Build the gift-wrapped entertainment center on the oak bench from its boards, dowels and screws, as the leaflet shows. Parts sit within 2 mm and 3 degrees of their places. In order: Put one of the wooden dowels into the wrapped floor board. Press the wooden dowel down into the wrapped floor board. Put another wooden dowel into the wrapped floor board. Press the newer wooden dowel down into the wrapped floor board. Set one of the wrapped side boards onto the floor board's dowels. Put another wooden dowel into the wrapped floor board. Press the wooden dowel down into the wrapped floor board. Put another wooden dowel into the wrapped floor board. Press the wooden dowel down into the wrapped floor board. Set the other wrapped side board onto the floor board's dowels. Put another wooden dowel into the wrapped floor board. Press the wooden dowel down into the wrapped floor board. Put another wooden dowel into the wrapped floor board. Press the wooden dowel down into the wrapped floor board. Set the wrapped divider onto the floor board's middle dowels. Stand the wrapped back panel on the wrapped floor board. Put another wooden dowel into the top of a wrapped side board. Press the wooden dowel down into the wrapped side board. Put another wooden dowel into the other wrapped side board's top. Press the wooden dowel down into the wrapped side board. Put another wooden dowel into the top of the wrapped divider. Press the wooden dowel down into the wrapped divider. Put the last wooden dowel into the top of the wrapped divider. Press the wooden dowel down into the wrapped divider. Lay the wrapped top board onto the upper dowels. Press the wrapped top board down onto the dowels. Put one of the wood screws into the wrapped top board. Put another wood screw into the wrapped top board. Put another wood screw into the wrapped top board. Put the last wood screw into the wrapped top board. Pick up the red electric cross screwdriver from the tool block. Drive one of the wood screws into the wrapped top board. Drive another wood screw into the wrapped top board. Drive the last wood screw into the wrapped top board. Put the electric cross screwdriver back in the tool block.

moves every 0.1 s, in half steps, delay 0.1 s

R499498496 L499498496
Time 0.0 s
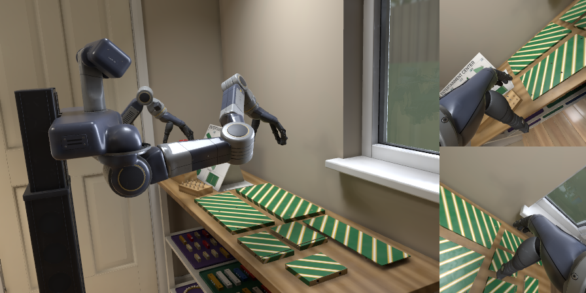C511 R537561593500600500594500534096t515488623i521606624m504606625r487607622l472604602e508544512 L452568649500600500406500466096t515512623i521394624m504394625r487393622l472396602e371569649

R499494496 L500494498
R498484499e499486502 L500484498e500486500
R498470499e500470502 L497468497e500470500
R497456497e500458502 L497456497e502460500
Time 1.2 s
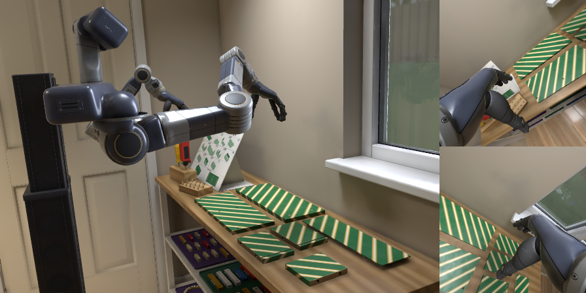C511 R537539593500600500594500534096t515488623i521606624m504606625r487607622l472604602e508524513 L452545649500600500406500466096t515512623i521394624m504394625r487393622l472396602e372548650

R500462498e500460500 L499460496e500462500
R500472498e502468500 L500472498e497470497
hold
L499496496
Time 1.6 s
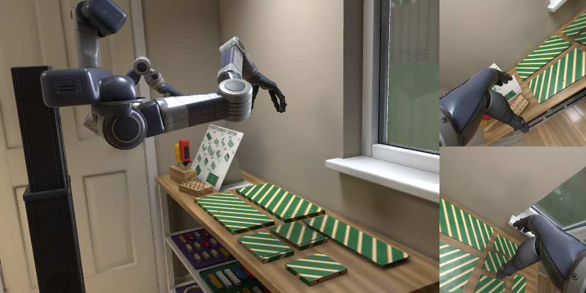C511 R537532593500600500594500534096t515488623i521606624m504606625r487607622l472604602e508515512 L452538649500600500406500466096t515512623i521394624m504394625r487393622l472396602e371540649

hold
R497496497
hold
hold
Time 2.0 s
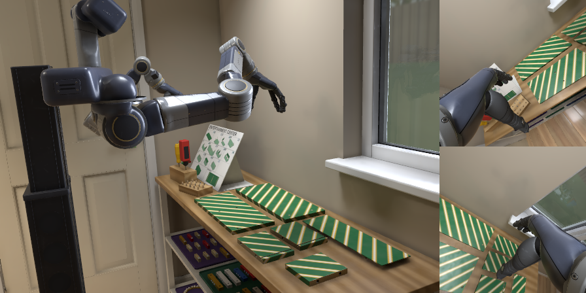C511 R537532593500600500594500534096t515488623i521606624m504606625r487607622l472604602e508515512 L452538649500600500406500466096t515512623i521394624m504394625r487393622l472396602e371540649

Li499500500m500505500r500501500
Li497500500m500529496r500518501l500505503
Li496500500m501553477r501548490l503533506
Li495500500m502552460r502562461l507560489
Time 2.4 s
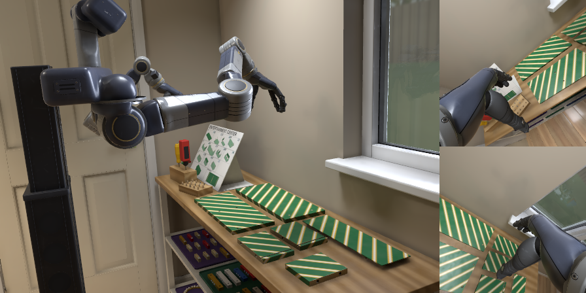C511 R537532593500600500594500534096t515488623i521606624m504606625r487607622l472604602e508515512 L452538649500600500406500466093t515512623i519394624m504414624r488405623l472399604e371540649

Lm502531456r502543450l507557460
Lm501510472r501517458l502529455
Lm500501489l500505470
Lm500500497r500500494l500498489
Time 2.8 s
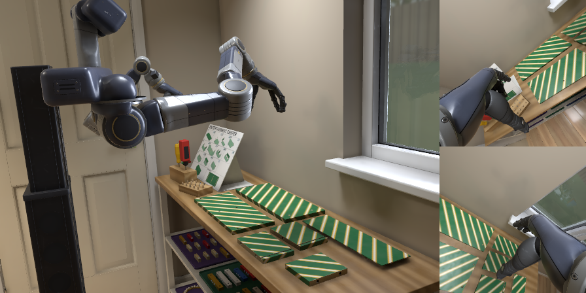C511 R537532593500600500594500534096t515488623i521606624m504606625r487607622l472604602e508515512 L452538649500600500406500466072t515512623i515395624m506456576r490460570l478462566e371540649

Lr501500498
Ll501500498
Lr500500499
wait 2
L500502500t500499500i500502501
L506520507500502500500t500491502i500515502
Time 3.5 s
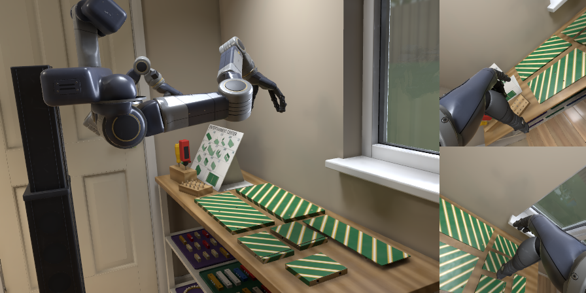C511 R537532593500600500594500534096t515488623i521606624m504606625r487607622l472604602e508515512 L452538649500600500406500466072t515512623i515395624m506456575r490460566l479461560e371540649

L512540516502504500500t500488501i500517501
L516548523502504500500t500485501i500513500
L518548523502504500500t500489500i500510500
L516548523502504500500t500489500i500513500
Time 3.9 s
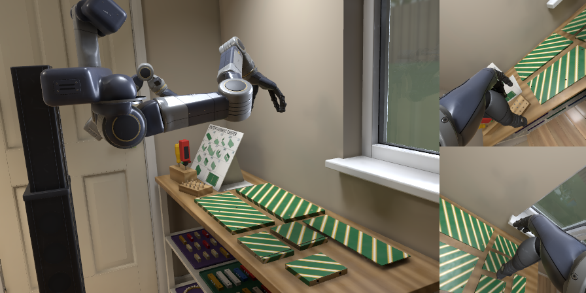C511 R537532593500600500594500534096t515488623i521606624m504606625r487607622l472604602e508515512 L455546653500600500405500468051t515500625i515411625m506456575r490460566l479461560e372546648

L514548523500504500500t500488500i500512500
L514548523500504500500t500489500i500512500e502528489
L514548523502504500500t500490500i500512500e502526489
L514548523502504500500t500491500i500512500e504528489
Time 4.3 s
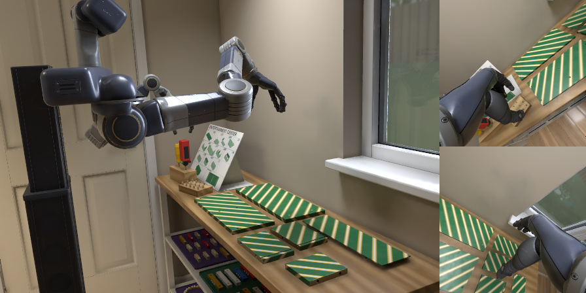C511 R537532593500600500594500534096t515488623i521606624m504606625r487607622l472604602e508515512 L458557659500600500404500471030t515486625i515425625m506456575r490460566l479461560e373553645

L514548523t500491500i500506500e505528488
L514548525502504500500t500489500i500504500e508526490
L512548526t500495499i501507499m500500499e508524490
L512548524500504500500t502478493i504525491m500500497r500500498l500499498e508522490
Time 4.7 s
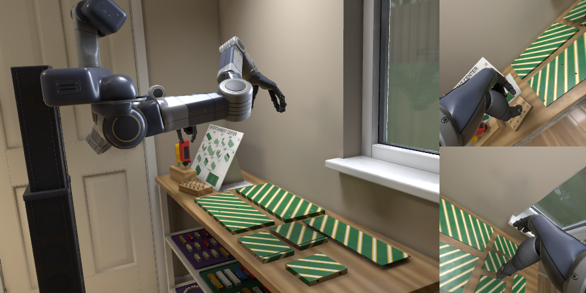C511 R537532593500600500594500534096t515488623i521606624m504606625r487607622l472604602e508515512 L462568665500600501403500474014t515475625i515436626m506456575r490460566l479461560e374559643

L512548524500504498500t500496499i500504499m500500499r500500499l501500500e510522491
L514548523501504498500t501483495i502512495m500500499r500500498l500500499e510520491
L512548524502504500500t499506503i498487504m500500502r500500501l500500501
L512548524502504500500l500500501
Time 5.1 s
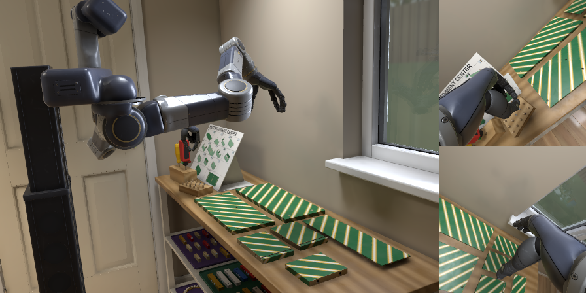C511 R537532593500600500594500534096t515488623i521606624m504606625r487607622l472604602e508515512 L465580671500600500403500477000t516462622i517449622m506456573r490460565l479461559e376564641

L512550524502504500500
L510550524500506500500
L510548524500506500500t500501500
L510548524502504500500
